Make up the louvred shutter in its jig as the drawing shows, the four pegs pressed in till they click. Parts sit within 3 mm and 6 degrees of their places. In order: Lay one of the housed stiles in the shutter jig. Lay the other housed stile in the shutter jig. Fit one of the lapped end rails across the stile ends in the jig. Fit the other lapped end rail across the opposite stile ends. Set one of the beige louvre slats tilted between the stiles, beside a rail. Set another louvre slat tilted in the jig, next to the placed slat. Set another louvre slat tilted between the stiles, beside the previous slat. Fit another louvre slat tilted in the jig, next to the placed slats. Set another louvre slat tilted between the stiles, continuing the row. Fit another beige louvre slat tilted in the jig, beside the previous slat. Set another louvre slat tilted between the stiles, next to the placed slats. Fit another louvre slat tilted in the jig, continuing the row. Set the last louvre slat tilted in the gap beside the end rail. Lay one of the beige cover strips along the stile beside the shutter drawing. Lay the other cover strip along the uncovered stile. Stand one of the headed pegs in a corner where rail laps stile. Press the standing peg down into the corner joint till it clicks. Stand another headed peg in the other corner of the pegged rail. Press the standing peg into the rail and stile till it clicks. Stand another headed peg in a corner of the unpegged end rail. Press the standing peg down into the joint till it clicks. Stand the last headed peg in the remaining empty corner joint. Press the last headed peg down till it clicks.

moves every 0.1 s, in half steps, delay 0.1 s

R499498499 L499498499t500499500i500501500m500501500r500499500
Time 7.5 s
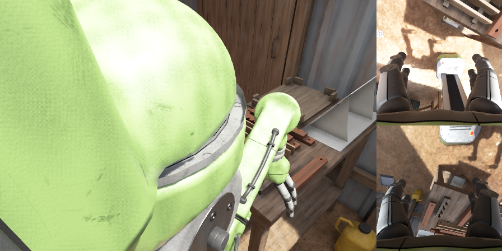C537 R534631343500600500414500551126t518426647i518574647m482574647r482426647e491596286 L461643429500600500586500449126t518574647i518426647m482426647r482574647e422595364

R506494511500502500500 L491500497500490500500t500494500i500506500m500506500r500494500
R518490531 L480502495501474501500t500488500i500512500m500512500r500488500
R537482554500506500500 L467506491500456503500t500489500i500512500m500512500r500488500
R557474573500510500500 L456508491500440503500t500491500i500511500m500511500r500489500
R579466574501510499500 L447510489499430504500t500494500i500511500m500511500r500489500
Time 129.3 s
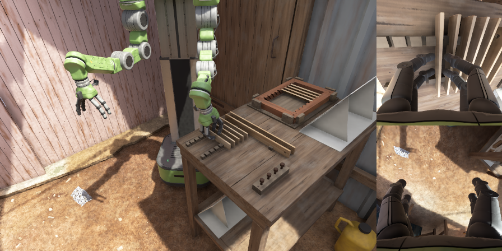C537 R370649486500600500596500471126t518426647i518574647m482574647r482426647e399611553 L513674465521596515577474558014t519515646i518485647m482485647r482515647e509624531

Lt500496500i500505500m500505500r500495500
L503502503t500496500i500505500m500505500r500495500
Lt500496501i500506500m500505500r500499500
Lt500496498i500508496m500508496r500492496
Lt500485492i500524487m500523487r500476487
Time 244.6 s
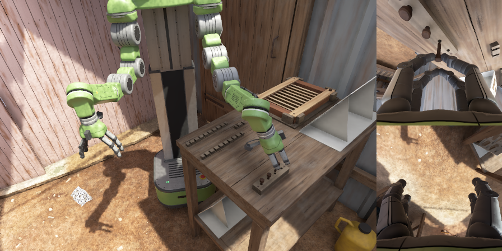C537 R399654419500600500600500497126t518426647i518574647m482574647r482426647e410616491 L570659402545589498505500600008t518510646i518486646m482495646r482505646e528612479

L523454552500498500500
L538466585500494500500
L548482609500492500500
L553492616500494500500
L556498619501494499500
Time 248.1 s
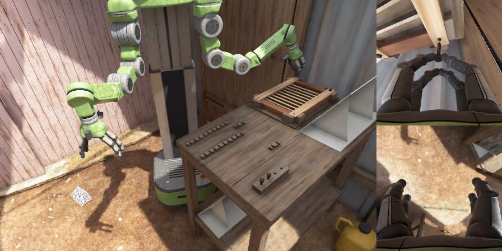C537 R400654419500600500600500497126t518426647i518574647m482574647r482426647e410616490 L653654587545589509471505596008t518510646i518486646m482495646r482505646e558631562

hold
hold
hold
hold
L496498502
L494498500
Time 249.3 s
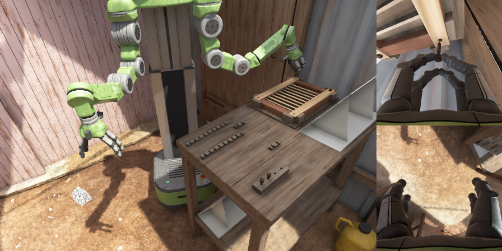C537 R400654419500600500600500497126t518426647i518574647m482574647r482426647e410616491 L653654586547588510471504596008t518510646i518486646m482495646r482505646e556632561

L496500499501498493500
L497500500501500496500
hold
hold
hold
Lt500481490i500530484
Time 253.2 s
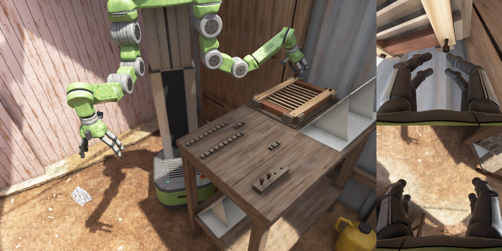C537 R400654419500600500600500497126t518426647i518574647m482574647r482426647e410616490 L654655581550586512471503596027t519521647i518478647m482479647r482521647e555635558

L499526499
L497532500
L500538500
L500544500
L501546499t501504502
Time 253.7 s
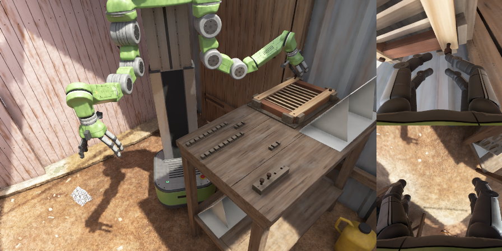C537 R399654419500600500600500497126t518426647i518574647m482574647r482426647e410616491 L654659581551585513471502596024t518518645i518478647m482479647r482521647e553636558

L503534500t501504502
Lt501504502
hold
Lt502504503
L501518501t502505503
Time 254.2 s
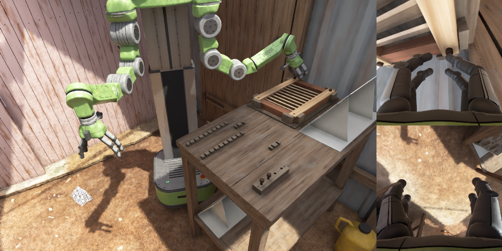C537 R399654419500600500600500497126t518426647i518574647m482574647r482426647e410616490 L654661581551585514471502596026t518520646i518478647m482479647r482521647e553637557

L501502501
L501478501
L500446503
L500422503t500499499
L497432503t499497499
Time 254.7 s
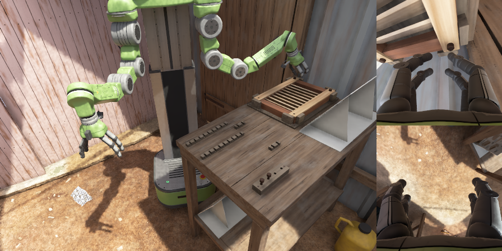C537 R400653419499600500600501497126t518426647i518574647m482574647r482426647e410616491 L655654580550586513471503596030t520524648i518478647m482479647r482521647e556633558

L496452502t499497499
L497474500
hold
Lt500500499
hold
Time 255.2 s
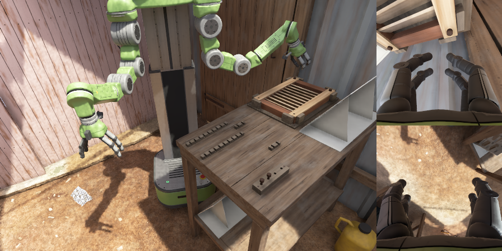C537 R400654419500600500600500497126t518426647i518574647m482574647r482426647e410616491 L654646580550585512471503596027t519521647i518478647m482479647r482521647e558631559

B500499499
L497498503 B503492489
B507480473
B509470460
B509468459
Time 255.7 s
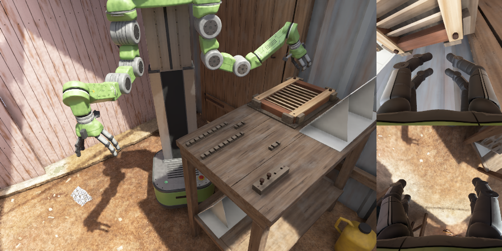C537 R389653420499600500600501492126t518426647i518574647m482574647r482426647e398616491 L651647569550586509476504597027t519521646i518478647m482479647r482521647e550631549

B507476469
B505488484
B510492484
B519485470
B527478457
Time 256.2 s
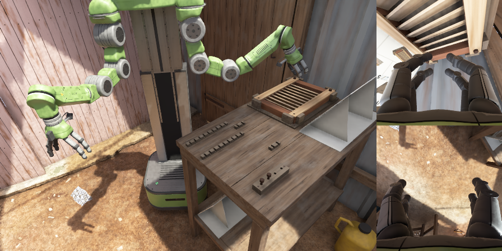C537 R364653423500600500598500482126t518426647i518574647m482574647r482426647e382616491 L640646545551586504486504599027t519521646i518478647m482479647r482521647e540631534

B528476456
B522481467
B510490484
hold
hold
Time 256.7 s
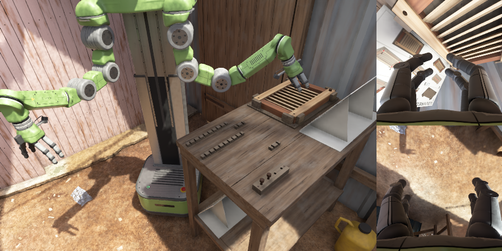C537 R337656421501600501596499471126t518426647i518574647m482574647r482426647e368616490 L625643510553585500497502600027t519521646i518478647m482479647r482521647e529631517

hold
hold
hold
hold
hold
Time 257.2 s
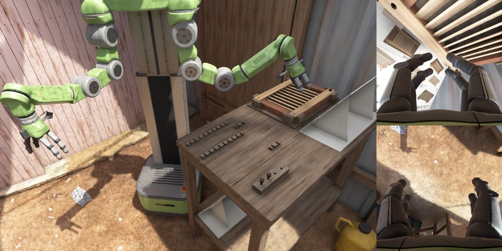C537 R340654423500600500596500471126t518426647i518574647m482574647r482426647e369616490 L628646513552585499497503600027t519521646i518478647m482479647r482521647e529631517

hold
hold
L490504482t500503500i500497500m500496500r500504500
L472502454
L454502426501502501500r500503500
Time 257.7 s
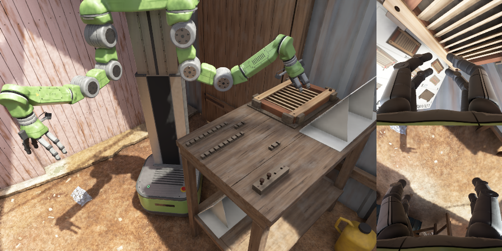C537 R341653423499600500596501471126t518426647i518574647m482574647r482426647e369616490 L627646510552586499497503600030t519523646i518477647m482478647r482523647e527632515

L444504408
L440506400500502503500
L440508397500502503500
L440508397500504503500
L439508396
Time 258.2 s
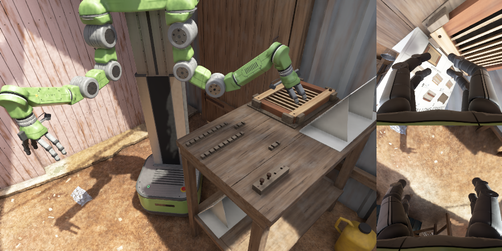C537 R340654423500600500596500471126t518426647i518574647m482574647r482426647e369616490 L612648484551586499498502600033t519524646i518476647m482475647r482524647e518635506

L437506394500502503500
L436506393500502503500
L437508394500504503500
L439508396
L439508396500502503500
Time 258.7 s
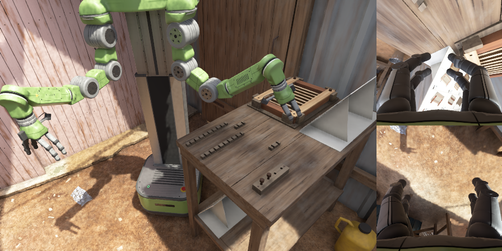C537 R340654423500600500596500471126t518426647i518574647m482574647r482426647e369616490 L596650455549587499501501600033t519524646i518476647m482475647r482524647e513635496

L437508394499504504500
L437506394
L439506396500502503500
L437506394500504503500
L439506396
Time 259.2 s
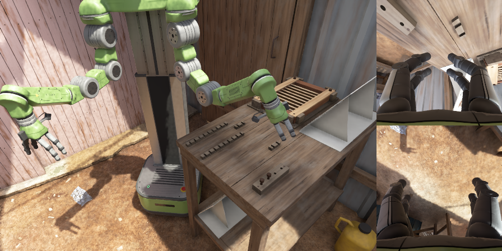C537 R340654423500600500596500471126t518426647i518574647m482574647r482426647e369616490 L580653426547588499502500600033t519524646i518476647m482475647r482524647e510631481

L438506397499504501500
L439508399500504503500
L446522411
L458536428
L475542460
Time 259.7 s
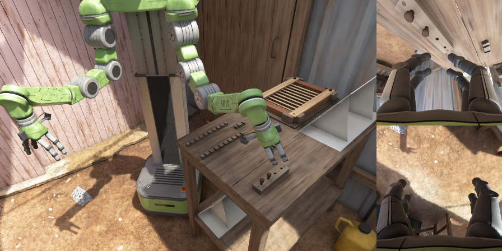C537 R340654423500600500596500471126t518426647i518574647m482574647r482426647e369616490 L564657399546589499504499600033t519524646i518476647m482475647r482524647e507626466

L491538486
L500524503
hold
L502500504499502501500
hold
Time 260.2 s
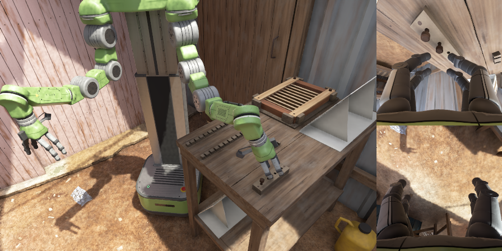C537 R340654423500600500596500471126t518426647i518574647m482574647r482426647e369616490 L562664396545589498505500600033t519524646i518476647m482475647r482524647e506628466

hold
hold
L500508500t500496500i500505500m500505500r500494500
L501518501
L500522503t500496500i500505500m500505500
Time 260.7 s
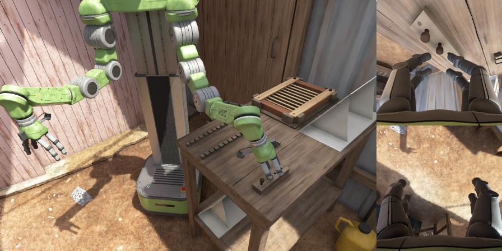C537 R340654423500600500596500471126t518426647i518574647m482574647r482426647e369616490 L563666395545589498506500600027t519521646i518479647m482478647r482521647e506628466

L500520503t500496500i500505500m500505500r500494500
L499512501t500496500i500505500m500505500r500494500
Lt500496500i500505500m500505500r500494500
Lt500496501i500505500m500505500r500494500
Lt500496501i500505500m500505500r500494500
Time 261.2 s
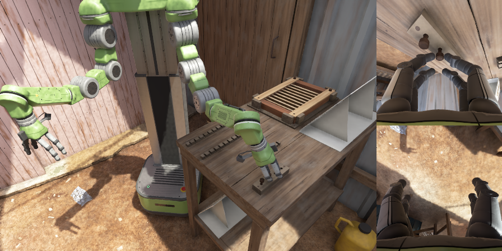C537 R340654423500600500596500471126t518426647i518574647m482574647r482426647e369616490 L563669395545589497506500600015t519516647i518485647m482485647r482513647e506629467

Lt499500500i500501500m500505500r500494500
Lm500505500r500494500
Lt500500499m500505500r500495500
Lm500506500
Lt501496499i500507498m500505498r500494498
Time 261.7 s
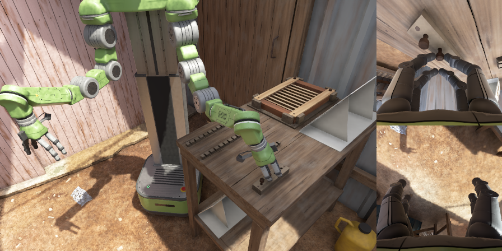C537 R340654423500600500596500471126t518426647i518574647m482574647r482426647e369616490 L563669395545589497506500600015t518516647i518486647m482492647r482506647e506629467

Lt500487495i500519492m500517491r500482490
Lt500480490i500529484m500527483r500472482
Lt500477488i500531482m500529481r500469479
Li500531482m500529481
Lt500478489
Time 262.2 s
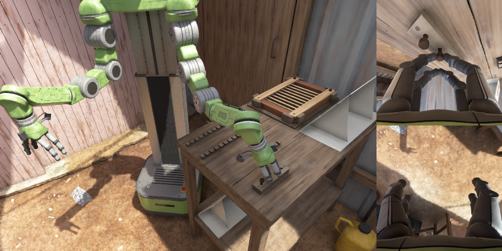C537 R340654423500600500596500471126t518426647i518574647m482574647r482426647e369616490 L563669395545589497506500600009t518513646i518488646m482494646r482504646e506629467

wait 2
L500494503
L500490503500500497500
L500482503
L497474503
L499466501
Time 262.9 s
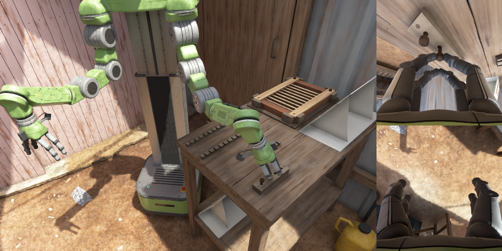C537 R340654423500600500596500471126t518426647i518574647m482574647r482426647e369616490 L563666395546589497506500600009t518513646i518488646m482494646r482504646e506629467

L500460503
L503450508
L509446520
L530452550
L549464582
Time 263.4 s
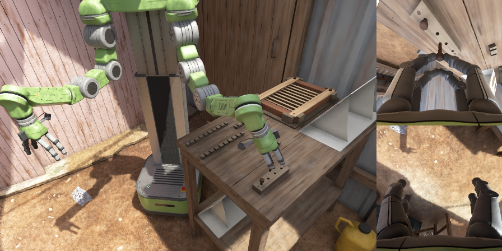C537 R340654423500600500596500471126t518426647i518574647m482574647r482426647e369616490 L565654400546589497506500600009t518513646i518488646m482494646r482504646e507626468

L562478603
L566490611
L567496613
L567496613
L567496613
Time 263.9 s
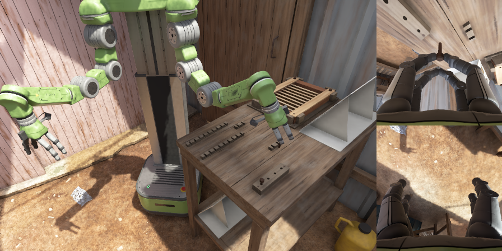C537 R340654423500600500596500471126t518426647i518574647m482574647r482426647e369616490 L582651429546589497506501600009t518513646i518488646m482494646r482504646e512632484

L567494613
L567494613
L567494613
L567494613i501531483
L566494611i501531483
